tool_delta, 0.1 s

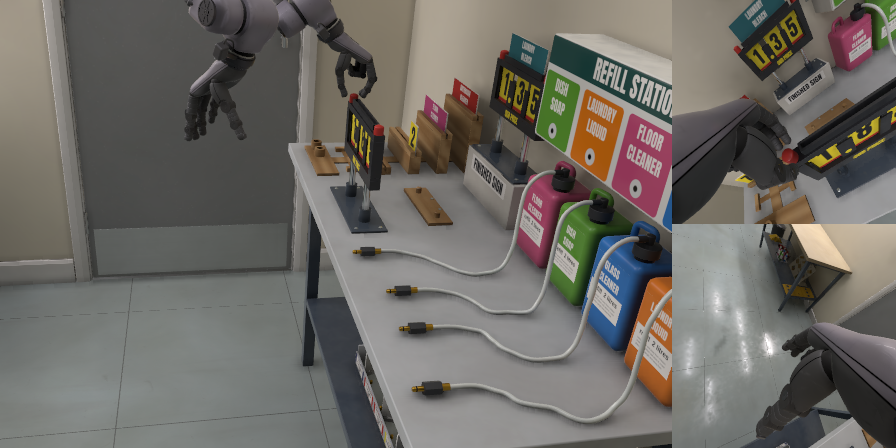R -194 428 1201, 16 97 -18, -84 23 49, 96, tips 15 -12 123, 26 105 124, 5 106 125, -16 106 122, -40 102 103. L 71 439 1582, 0 100 0, -98 0 -20, 29, tips 15 -25 124, 22 -69 125, 5 -68 125, -11 -40 66, -27 -38 59. Base. Camera 1453, 3 45 89, 100 -6 0

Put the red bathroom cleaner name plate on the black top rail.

R500500500 L499493477500500500493t500496500i500504500m500505500r500500500l500500500 B500500500
